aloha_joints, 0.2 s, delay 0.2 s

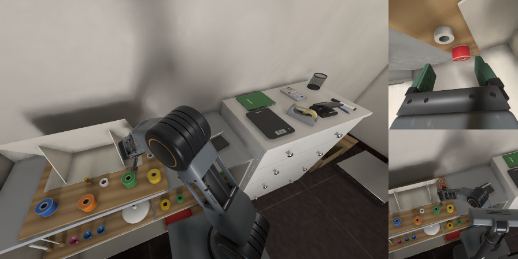R joints -37 30 108 -68 36 112, 529 229 80, 63 -21 -75, 32 95 1, 83. Torso joints 488. Base. Camera 18 142 658, 67 -21 -71, -30 -95 0
[-0.653, 0.523, 1.883, -1.189, 0.634, 1.948, 0.88, 0.488, 0.000, 0.000, 0.000]

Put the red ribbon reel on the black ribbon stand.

[-0.628, 0.530, 1.883, -1.237, 0.573, 1.922, 0.81, 0.488, 0.000, 0.000, 0.000]
